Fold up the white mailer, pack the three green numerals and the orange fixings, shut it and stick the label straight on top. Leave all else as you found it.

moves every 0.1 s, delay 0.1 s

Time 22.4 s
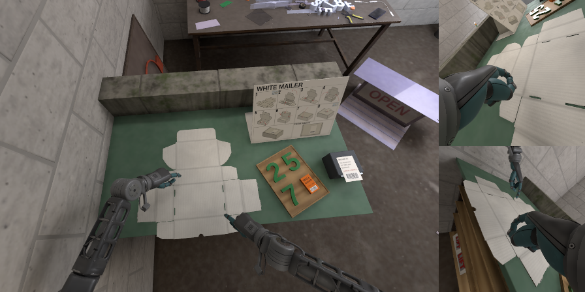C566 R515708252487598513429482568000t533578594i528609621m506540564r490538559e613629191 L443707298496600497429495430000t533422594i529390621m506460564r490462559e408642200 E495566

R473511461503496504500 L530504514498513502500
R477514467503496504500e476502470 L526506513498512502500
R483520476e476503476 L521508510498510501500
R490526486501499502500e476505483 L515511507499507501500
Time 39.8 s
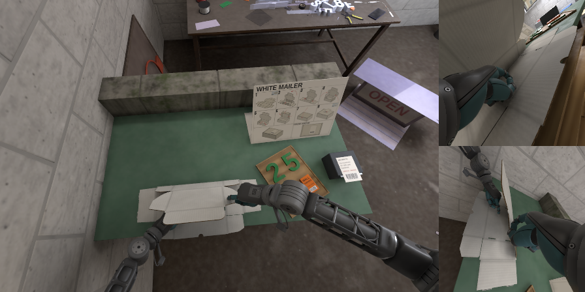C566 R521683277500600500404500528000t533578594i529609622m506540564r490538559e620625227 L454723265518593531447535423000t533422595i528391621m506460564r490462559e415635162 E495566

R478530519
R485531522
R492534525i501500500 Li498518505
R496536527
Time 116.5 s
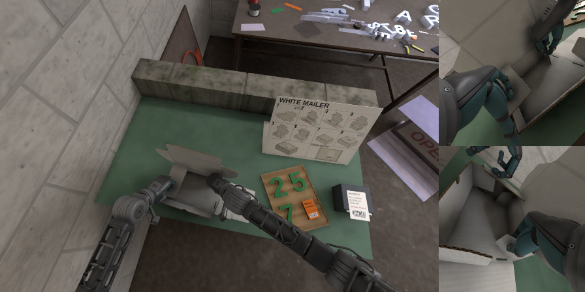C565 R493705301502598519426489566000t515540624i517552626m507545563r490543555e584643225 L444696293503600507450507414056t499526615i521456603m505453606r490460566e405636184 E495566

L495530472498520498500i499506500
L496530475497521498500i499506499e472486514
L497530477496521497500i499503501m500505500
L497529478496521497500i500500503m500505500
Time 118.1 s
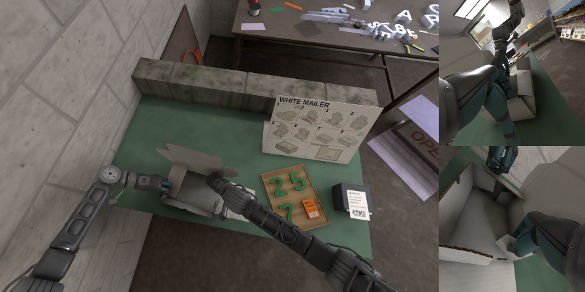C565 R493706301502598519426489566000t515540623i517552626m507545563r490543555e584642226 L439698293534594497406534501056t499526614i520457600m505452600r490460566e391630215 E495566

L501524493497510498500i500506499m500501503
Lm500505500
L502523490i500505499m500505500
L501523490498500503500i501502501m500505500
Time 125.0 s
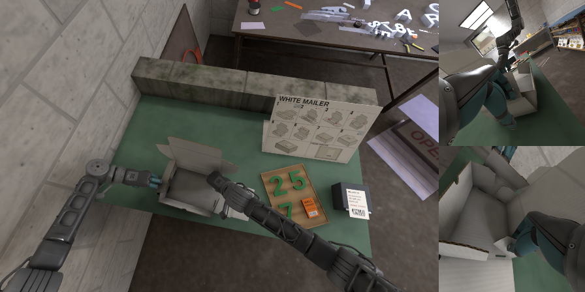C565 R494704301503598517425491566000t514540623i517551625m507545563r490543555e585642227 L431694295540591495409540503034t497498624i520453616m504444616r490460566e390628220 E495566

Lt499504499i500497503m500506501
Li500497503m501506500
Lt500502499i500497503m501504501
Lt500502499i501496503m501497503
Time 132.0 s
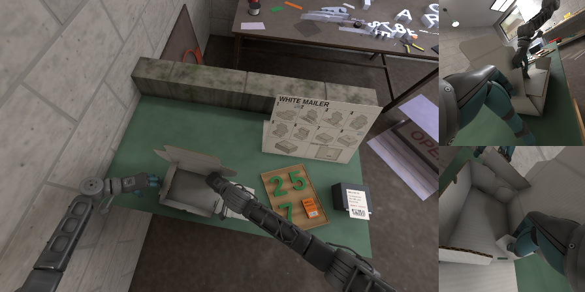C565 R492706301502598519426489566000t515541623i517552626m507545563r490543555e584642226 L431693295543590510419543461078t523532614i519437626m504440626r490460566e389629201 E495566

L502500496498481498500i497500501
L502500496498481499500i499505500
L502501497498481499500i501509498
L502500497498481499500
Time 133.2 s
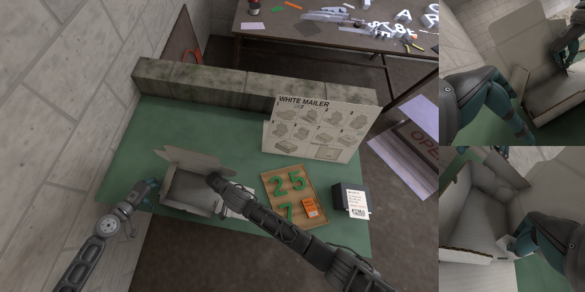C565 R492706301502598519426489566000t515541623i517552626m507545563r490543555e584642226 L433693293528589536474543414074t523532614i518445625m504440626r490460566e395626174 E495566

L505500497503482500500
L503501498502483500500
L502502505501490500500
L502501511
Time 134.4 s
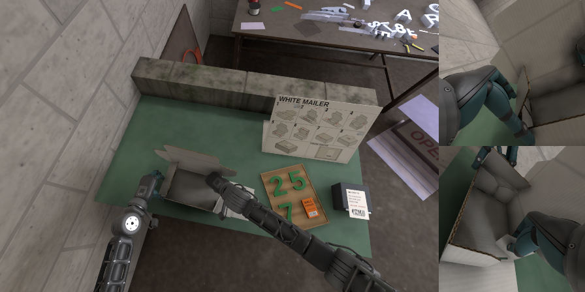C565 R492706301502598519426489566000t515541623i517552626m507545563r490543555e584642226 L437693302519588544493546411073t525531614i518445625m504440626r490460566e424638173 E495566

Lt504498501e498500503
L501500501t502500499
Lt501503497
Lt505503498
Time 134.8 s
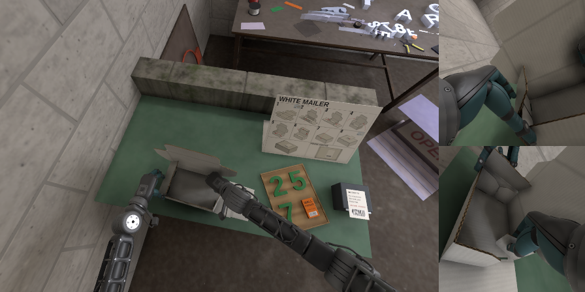C565 R492706301502598519426489566000t515541623i517552626m507545563r490543555e584642227 L437693303519588544493546412073t527531614i518445625m504440626r490460566e424639174 E495566

L502500500501501500500t506502499
L504500501502506501500t502501500
L507500501504511502500t494500500
L507500499504512502500t492500499
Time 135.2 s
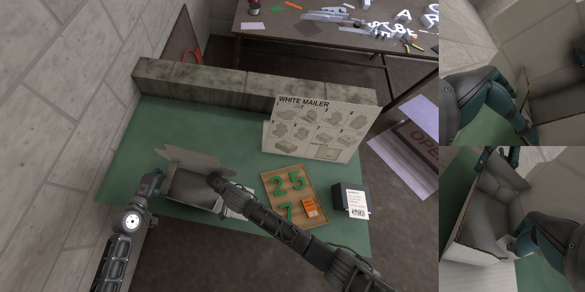C565 R492706301502598519426489566000t515541623i517552626m507545563r490543555e584642227 L438692303521587545488548413074t530531614i518444625m504440626r490460566e420638175 E495566

L509500497504512501500t496501499
L510500496504511501500
L507500496504511502500t493499501e428460548
L507500494504512502500t491498502e441460551
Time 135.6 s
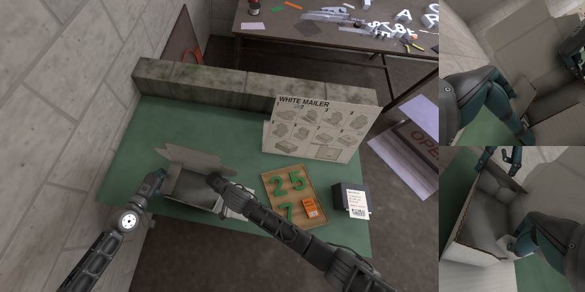C565 R492706301502598519426489566000t515541623i517552626m507545563r490543555e584642227 L442691303527584547471554421075t522532613i518444625m504440626r490460566e386625189 E495566

L506500494503513502500t491498502e459465545
L508500494502514502500t491498501e474474538
L510501495501515504500t489501498
L510503496499514505500t489504495
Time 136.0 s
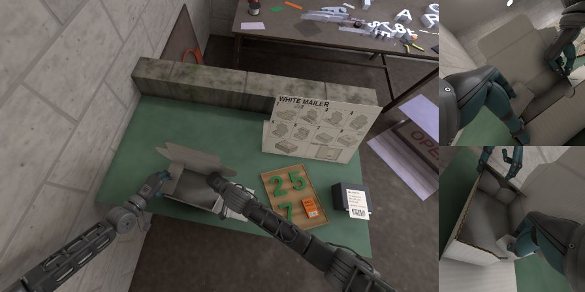C565 R492706301502598519426489566000t515541623i517552626m507545563r490543555e584643227 L445691301532584545455555429072t514529615i518444625m504440626r490460566e374613205 E495566

L508505497496512506500t492502497
L506507499493509507500
L506508501491506509500
L507509503490503509500
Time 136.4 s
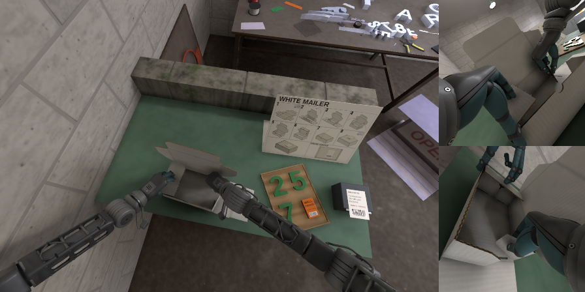C565 R492705301502598519426489566000t515541623i517552626m507545563r490543555e584642227 L448693301528590534442544432076t509533611i518444625m504440626r490460566e372611211 E495566

L505509503490500509500t493495503
L503507502493499506500t490493503m501500500
Lt490493501
L501502500t491496499m501502500
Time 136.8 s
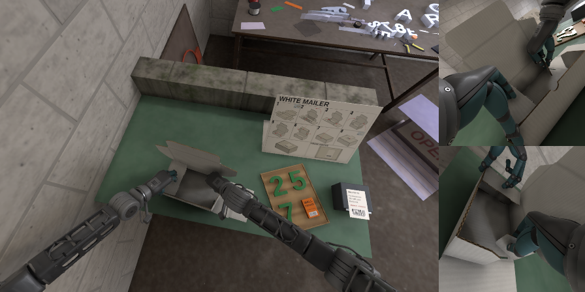C565 R492705301502598518426489566000t515541623i517552626m507545563r490543555e584642227 L448695301520595525439532428070t501527614i518445625m504439625r490460566e377617208 E495566

Lt495498499m500503500
L501502499t502499502m500503501
L501504502496497503500
L500507504491492506500
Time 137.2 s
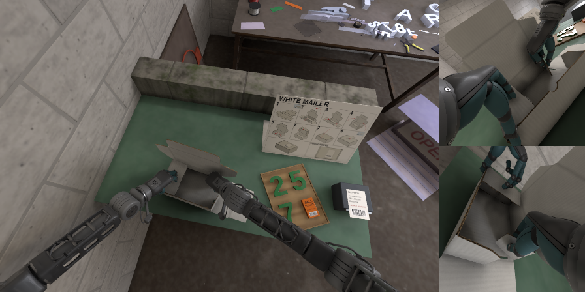C565 R492705301502598519426489566000t515541623i517552626m507545563r490543555e584642227 L448695301520595525439532427069t502527614i518445625m505440626r490460566e377617208 E495566

L498510506489488507500t502504498m499500499e534532481
L495510506489486507500t504505498m498499498e534529487
L493510506490487507500t505504498m498497498
L491509504490488506500t504503499
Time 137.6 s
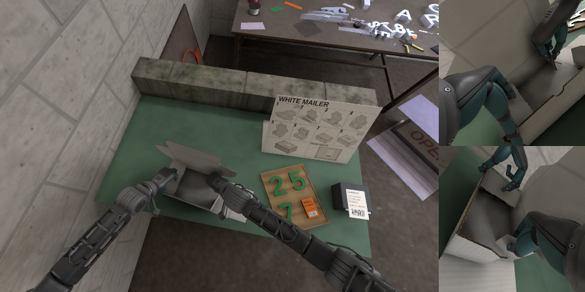C565 R492706301502598518426489566000t515541623i517552626m507545563r490543555e584642227 L447699303507599511451513414071t505529614i518445625m503440623r490460566e390630201 E495566

L491508503491490505500t504503499m499497502
L489508502493492505500t502502499m500501502
L488508500496495504500
L488508499t499499500
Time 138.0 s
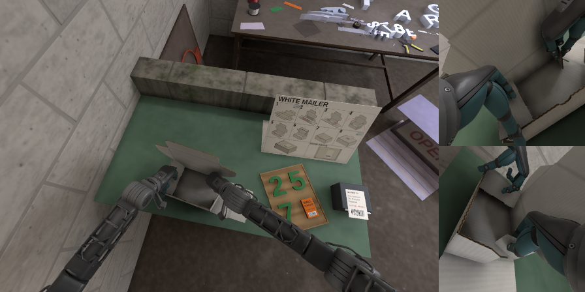C565 R492706301502598518425489566000t515541623i516552626m507545563r490543555e583642227 L448700304503600504460504409073t508531613i518445625m504442622r490460566e395633202 E495566

Lt499497502m500502502
L488508498498499502500t498495503m499503502
Lt497494503m499504501
Lt497494503
Lt496496501m498504501
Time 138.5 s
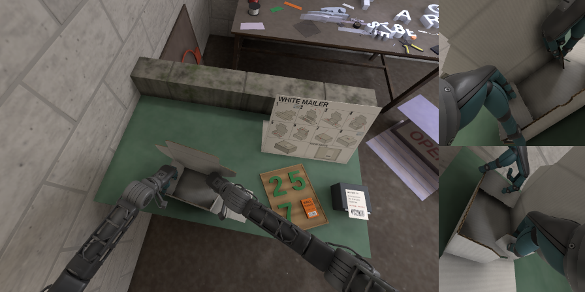C565 R492706301502598518425489566000t515541623i516552626m507545563r490543555e583642227 L447700304502600503460503408070t508528615i518445625m504442624r490460566e396634202 E495566

Lt496498500m498504501
Lm499503501
hold
hold
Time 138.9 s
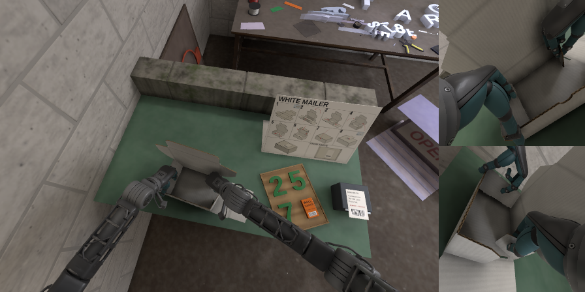C565 R492706301502598518426489566000t515541623i516552626m507545563r490543555e583642227 L447700304502600502460503408068t507527615i518445625m503442626r490460566e396634202 E495566

hold
hold
L492505499
L493505498
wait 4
L494505499
hold
hold
L491506495500507501500
L489507492500514501500
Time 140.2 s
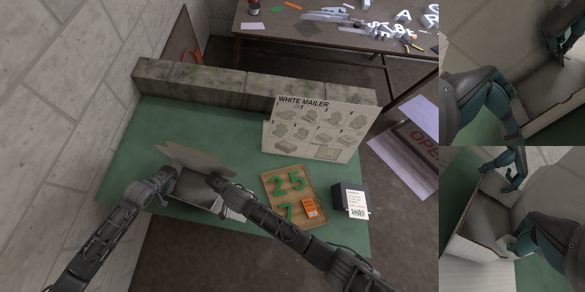C565 R492706301502598518426489566000t515541623i516552626m507545563r490543555e584642227 L447700304502600502461503408068t506526615i518445625m503442626r490460566e396634202 E495566

L487506491501518501500t509504499m502496499
L487506490501519500500t510503500m502494499
L487505490501519499500t507503500m502495500
L489504492502518498500t500502499m501497500
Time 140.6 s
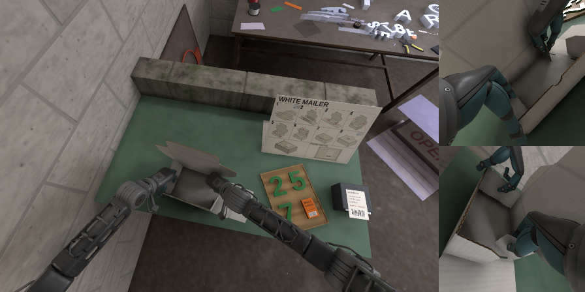C565 R492706301502598519426489566000t515541623i516552626m507545563r490543555e584642227 L445701301503600504440505420072t513528615i518445625m505437625r490460566e386627206 E495566

L492503495501512498500t497503498m501499499
Lm501499499
L498502498m502499499
L500500498500500500500m502498499
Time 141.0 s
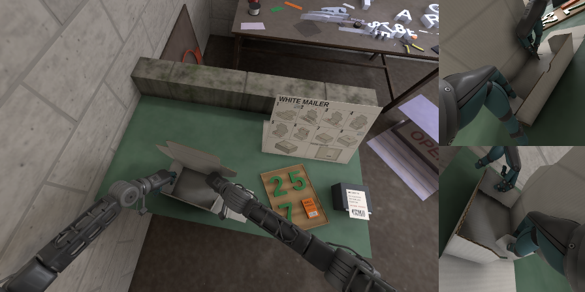C565 R492706301502598519426489566000t515541623i516552626m507545563r490543555e584642227 L442702300506600505427508432076t512529615i518445625m507431625r490460566e380621210 E495566

Lm502497499
Lm502497499
L499501499m502497499
L499501499501505499500
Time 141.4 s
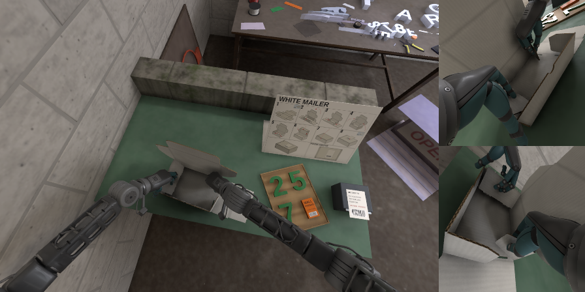C565 R492706301502598518426489566000t515541623i516552626m507545563r490543555e584642227 L443702300506600506427508432078t512529615i518445625m510427624r490460566e380621210 E495566

L499502499502512498500
L498502500503517497500
L497502500503519496500
L496501501502519496500
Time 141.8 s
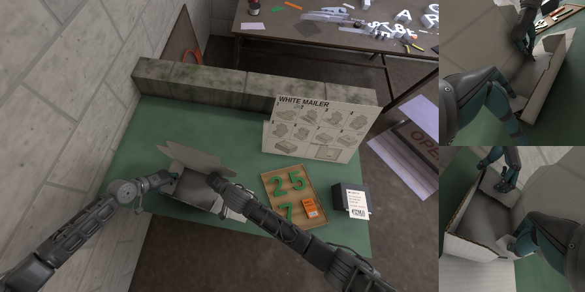C565 R492706301502598519426489566000t515541623i516552626m507545563r490543555e584642227 L443702300511599507417513446078t512529615i518445625m511426623r490460566e379619214 E495566

L496501502502519495500
L497501503502519495500
L497501503501520495500
L496500505501520496500
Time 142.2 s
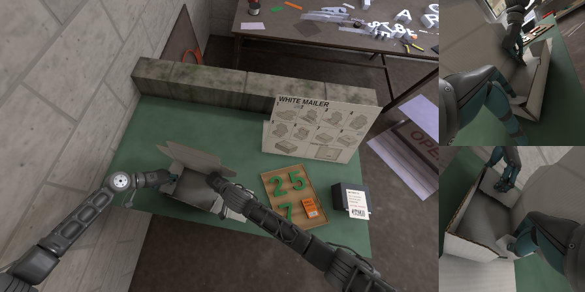C565 R492706301502598519426489566000t515541623i516552626m507545563r490543555e584642227 L442702301520598506406520471079t512529615i518444625m511426623r490460566e383622220 E495566

L496500505501519496500
L497501505500519496500
L497501505500519496500
L497500506500519496500
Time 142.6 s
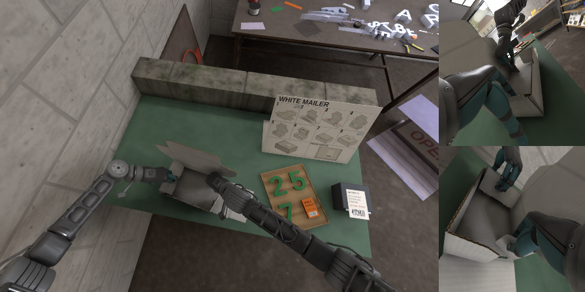C565 R492706301502598519426489566000t515541623i516552626m507545563r490543555e584642227 L441702302526596501404526495080t512529615i518443626m511426623r490460566e387624226 E495566

L496501505499518496500
L497501505498517495500
L497501505498515495500
L497501503499511496500
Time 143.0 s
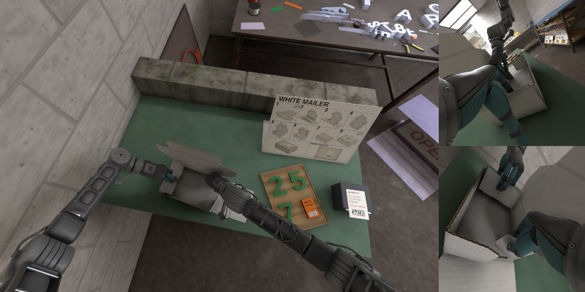C565 R492706301502598519426489566000t515541623i516552626m507545563r490543555e584642227 L441702305534594492409535522081t512529615i518440626m511426623r490460566e397624241 E495566

L497501501
hold
L498501499499500501500
hold
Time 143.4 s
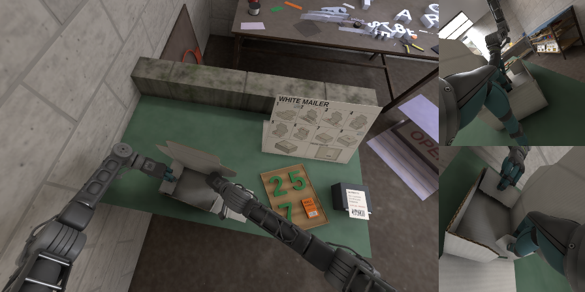C565 R492706301502598519426489566000t515541623i516552626m507545563r490543555e584642227 L441702305536593489412538528081t512529615i518440626m511426623r490460566e400624244 E495566

Lt499500500
Lt500493504
Lt501484508
Lt502483507
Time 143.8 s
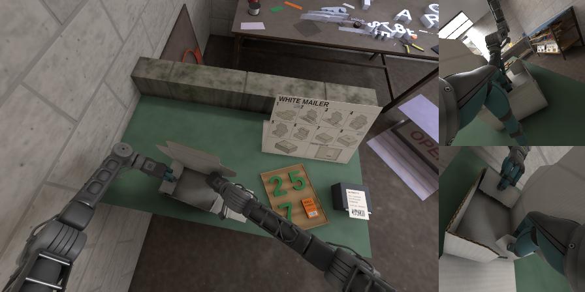C565 R492706301502598519426489566000t515541623i516552626m507545563r490543555e584642227 L441702305536592489412538528076t512524618i518440626m511426623r490460566e400624244 E495566

Lt503478506
Lt504468506
Lt503470503
Lt503471500
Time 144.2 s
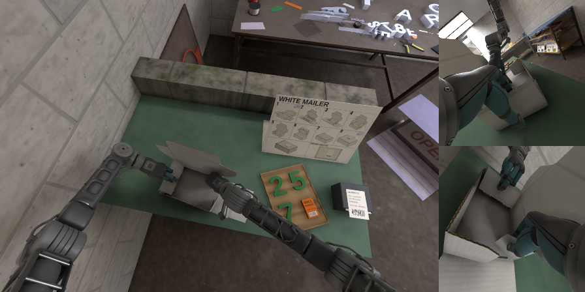C565 R492706301502598519426489566000t515541623i516552626m507545563r490543555e584642227 L441702305536593489412538528045t515492627i518440626m511426623r490460566e400624244 E495566

Lt504471497
Lt504474495
Lt503473493
Lt502472492
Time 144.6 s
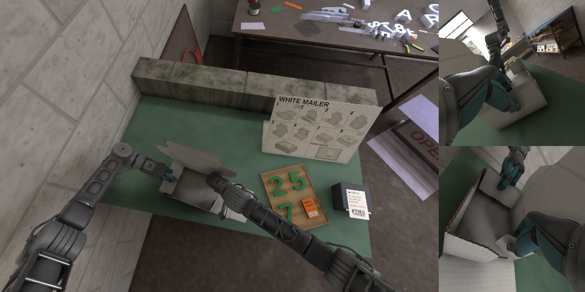C565 R492706301502598519426489566000t515541623i516552626m507545563r490543555e584642227 L440702305536593489412537528025t517472627i518437627m511425624r490460566e400624244 E495566

Lt501472492
Lt501472491
Lt500477493i501509498m499501500
Lt499491497i506506498m495503501
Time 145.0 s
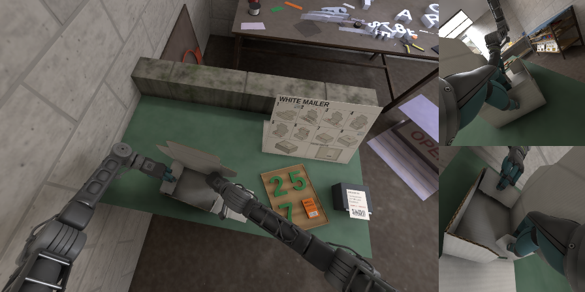C565 R492706301502598519426489566000t515541623i516552626m507545563r490543555e584642227 L440702305535593489411537528024t516469627i518435627m511423624r490460566e400624244 E495566

L502499499t499491498
Lm497504501
Lt499491498m500504501
Lm500504501
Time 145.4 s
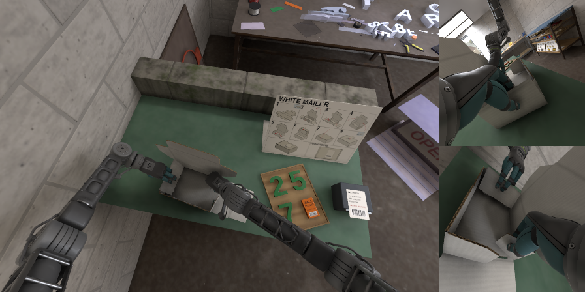C565 R492706301502598519426489566000t515541623i516552626m507545563r490543555e584642227 L440702305536593489411537528024t517471627i524436627m506427625r490460566e400624245 E495566

Li499505499m500505500
Lm500506500
Lm500506500
Lm500506500
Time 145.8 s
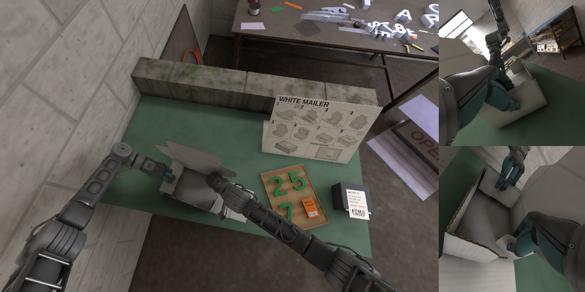C565 R492706301502598519426489566000t515541623i516552626m507545563r490543555e584642227 L440702305536593489411537528021t517471627i524436627m506434626r490460566e400624245 E495566

Lm500501499
Lt500478493i499511497m500506497r500500499
Lt501466487i498516494m499511495r500500497
Lt503459482i497520492m499515493
Lm499514494r500500497
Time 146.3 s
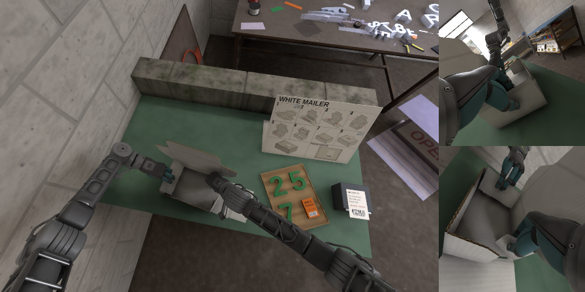C565 R492706301502598519426489566000t515541623i516552626m507545563r490543555e584642227 L440702305535593489411537527016t517469626i525438626m506437625r490460564e400624245 E495566

Lr500500497
Lt503462483
L500499498r500500497
hold
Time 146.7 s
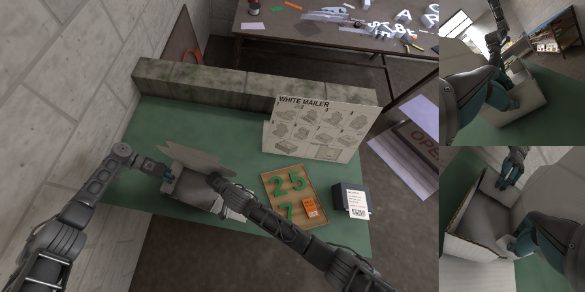C565 R492706301502598519426489566000t515541623i516552626m507545563r490543555e584642227 L440702306535593489411537527015t517468626i526439626m506438625r490460560e400624245 E495566

L499499499r500499497
hold
L499499499
Lr500499499
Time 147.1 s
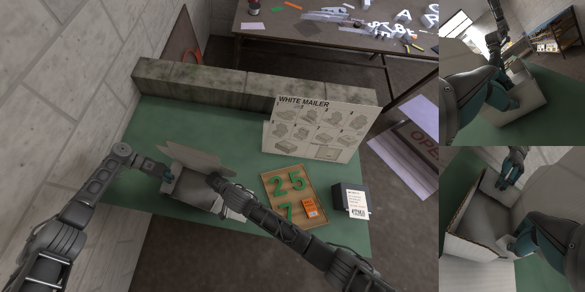C565 R492706301502598519426489566000t515541623i516552626m507545563r490543555e584642227 L440702306535593489411537528015t517468626i526438626m506438625r490458557e400624245 E495566

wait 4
L499498498
L498497498
hold
Li495520492r500499499
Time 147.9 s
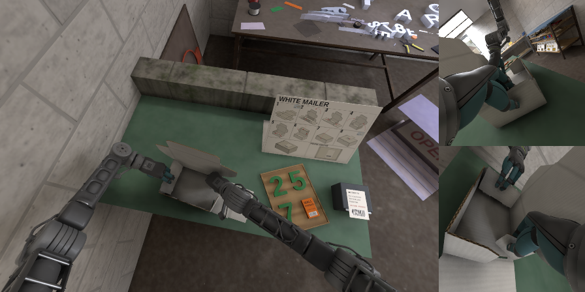C565 R492706301502598519426489566000t515541623i516552626m507545563r490543555e584642227 L440702306535593489411537528015t517467626i526438626m506437625r490458556e399623244 E495566

L498499498
hold
L498500498
L498502498
L498505498
L499506498
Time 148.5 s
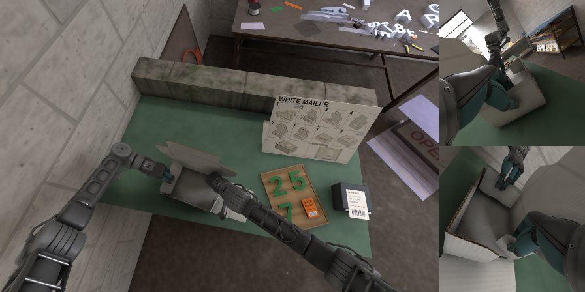C565 R492706301502598519426489566000t515541623i516552626m507545563r490543555e584642227 L439702305536593489411537528014t516467626i524438626m506437625r490457555e400624245 E495566

L499508498
L500510498
L500512497t503467485i496522491m500515493
L501513497
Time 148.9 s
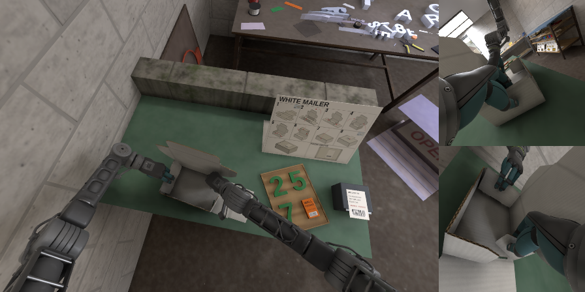C565 R492706302502598519426489566000t515541623i516552626m507545563r490543555e584642227 L439704306536593489412538528010t517462624i524437626m506437625r490457555e402624246 E495566

L503514496i497519493m499514494
L503514495
L504515495
hold
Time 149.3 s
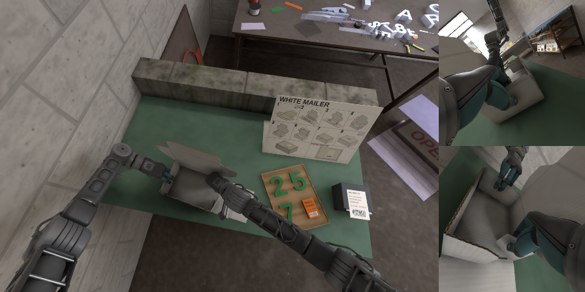C565 R492706302502598519426489566000t515541623i516552626m507545563r490543555e584642227 L438705306536593489412538528005t518457623i526438626m507437625r490457555e403624247 E495566

L506514494
hold
hold
R501502494495500497500t503523490i505474487
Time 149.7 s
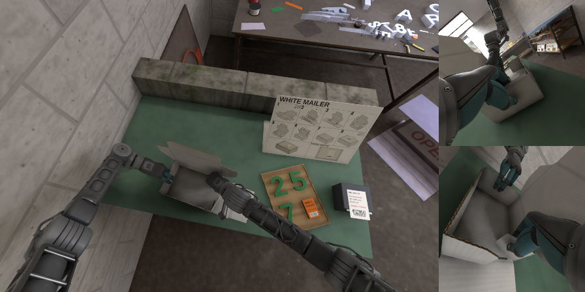C565 R492706302502598519426489566000t515541623i516552626m507545563r490543555e584642227 L438705306536592489412538528004t518457623i526438626m507437625r490457555e403624247 E495566

R501503491492500495500t500506498i501493498
R502504490494499497500t500499500i500502500
R505503488497498499500t501497500i499503500
R509498489499497500500t502494500i499508499m500500501r500499501
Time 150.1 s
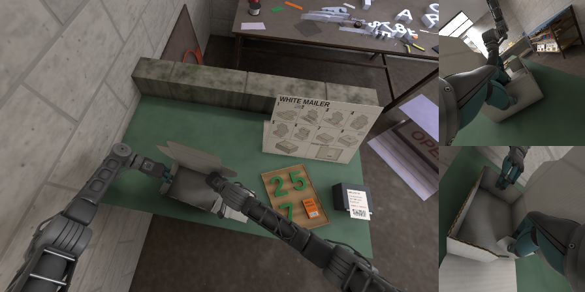C565 R493706299506599512425496566000t513538624i516553626m507545563r490543555e584642228 L438705306536593490412538528004t518456622i526438626m506437625r490457555e403624247 E495566

R510491492499497499500t502482500i498522498m500498504r500499505
R510485495500497499500t501483500m500498508r500499506
R508480496t500491501i499511500m500500505r500499505
R506473497499499500500i500501501m500500506r500499505
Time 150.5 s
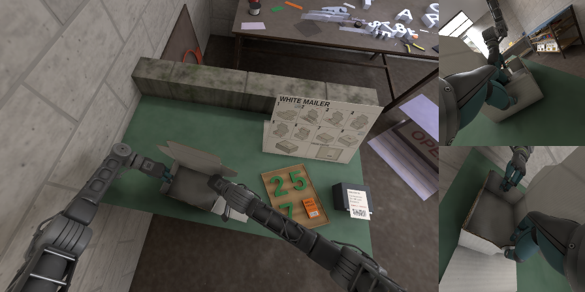C565 R495702297506599512423497563018t515524624i515570624m507543567r490542560e588641228 L438705307536593490412538528004t518456622i526438626m506437625r490457555e403624247 E495566

R503469497r500499504
R493472491496503501500t500501500r500499503
R483479482493506502500m499500502
R477483476491507503500r500500501
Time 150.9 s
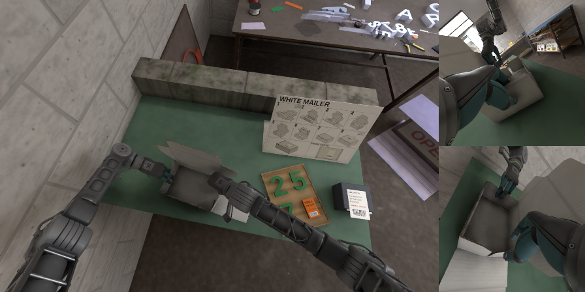C565 R494690294504600508424498565020t515522625i515572625m507543573r490540565e588641228 L438705306536593490412538528004t518456622i526438626m506437625r490457555e403624247 E495566

R479485477492507503500
R487491485495504502500
hold
hold
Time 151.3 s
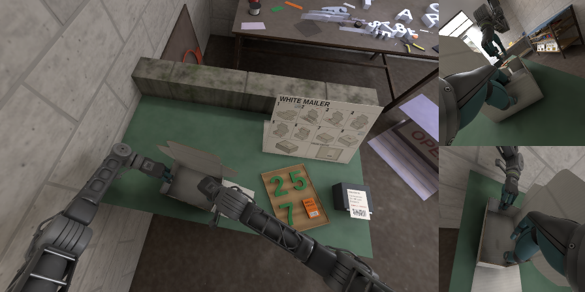C565 R486684286501600499429502570020t515522625i515572625m506543574r490540566e583643225 L438705307536593490412538528003t518456622i526438626m506437625r490457555e403624247 E495566

R503501499
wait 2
R503501498
R505501497
hold
